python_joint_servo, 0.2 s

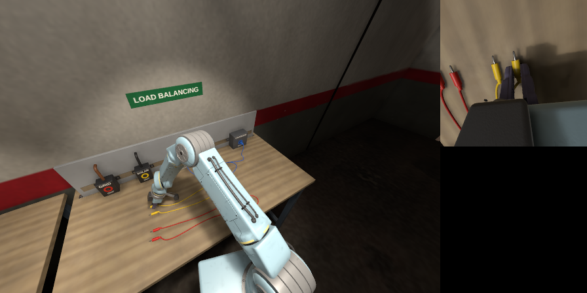R joints -26 57 17 96 27 25 -104, 479 416 24, -10 45 -89, 98 19 -1, 11. Torso joints 547. Base. Camera 24 166 745, 75 -17 -64, -22 -98 0
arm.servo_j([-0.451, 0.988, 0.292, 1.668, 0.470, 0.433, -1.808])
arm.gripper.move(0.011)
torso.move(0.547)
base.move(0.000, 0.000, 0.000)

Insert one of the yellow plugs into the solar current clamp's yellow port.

arm.servo_j([-0.518, 0.919, 0.210, 1.692, 0.530, 0.410, -1.656])
arm.gripper.move(0.000)
